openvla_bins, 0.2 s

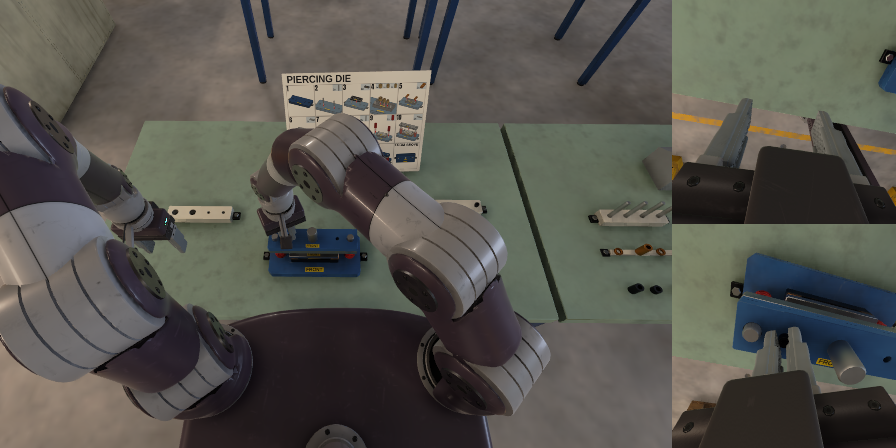R -121 27 827, 1 48 88, 91 -37 20, 11. L -383 49 747, 0 49 87, 100 -1 0, 63. Base. Head -1 61. Camera 1733, 0 -48 -88

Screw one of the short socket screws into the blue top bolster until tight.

128 128 128 127 172 208 0 128 128 128 128 128 128 171 128 128 128 128 128
